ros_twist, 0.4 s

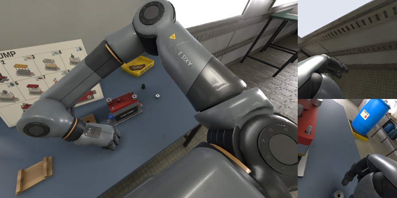R 333 0 860, 0 0 -100, -51 -86 0, 16, tips 17 24 124, 25 69 125, 6 44 75, -13 41 66. L 312 566 1011, 0 1 -100, -70 -71 -1, 96, tips 17 13 122, 29 -106 123, 6 -107 125, -18 -107 121. Base. Camera 117 -41 1285, 57 -35 -74, -52 -85 0

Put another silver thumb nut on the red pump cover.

right_twist: {linear: {x: 0.003, y: 0.001, z: -0.041}, angular: {x: 0.02, y: -0.01, z: -0.02}}
right_gripper: {position: 0.012}
right_thumb: {thumb_x: -0.001, thumb_y: 0.012, thumb_z: 0.002}
right_index: {index_x: -0.001, index_y: -0.009, index_z: 0.000}
right_middle: {middle_x: 0.000, middle_y: 0.000, middle_z: 0.000}
right_ring: {ring_x: 0.000, ring_y: 0.000, ring_z: 0.000}
left_twist: {linear: {x: 0.000, y: 0.000, z: 0.000}, angular: {x: 0.00, y: 0.00, z: 0.00}}
left_gripper: {position: 0.096}
left_thumb: {thumb_x: 0.000, thumb_y: 0.000, thumb_z: 0.000}
left_index: {index_x: 0.000, index_y: 0.000, index_z: 0.000}
left_middle: {middle_x: 0.000, middle_y: 0.000, middle_z: 0.000}
left_ring: {ring_x: 0.000, ring_y: 0.000, ring_z: 0.000}
cmd_vel: {linear: {x: 0.000, y: 0.000}, angular: {z: 0.000}}
